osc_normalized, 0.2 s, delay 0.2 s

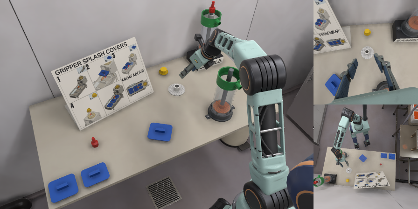R 579 -322 183, 49 -5 -87, -10 -100 0, 62. Camera 55 435 999, 46 -47 -76, -73 -68 -1

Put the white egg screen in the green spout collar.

[0.075, -0.007, -0.165, 0.006, 0.043, -0.013, 0.10]
